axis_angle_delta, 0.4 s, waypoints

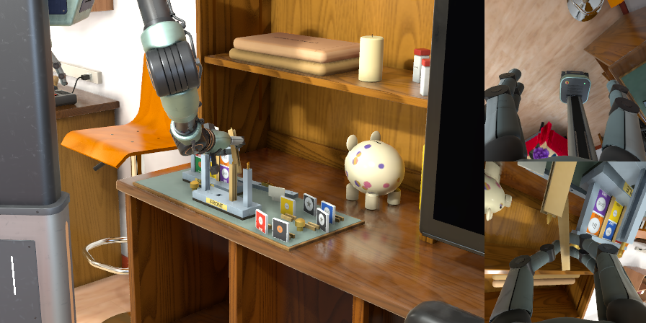R 330 -431 167, 86 -39 -33, 28 90 -32, 5, tips 0 -12 144, 12 10 146, -12 10 145. L 599 164 285, 0 0 -100, 0 -100 0, 126, tips 0 75 145, 12 -74 147, -12 -74 147. Base. Camera -1696 -587 741, 95 6 -29, 6 -100 0

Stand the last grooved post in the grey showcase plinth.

right position: -1.4 3.4 -2.6; rotation: 0.15 -0.76 -0.64 25.5; gripper: 0.0; thumb: 0.0 2.6 -1.5; index: 0.0 -2.1 -1.1; middle: 0.0 -2.0 -1.1
left position: 0.0 0.1 0.0
base: 0.0 0.0 0.0
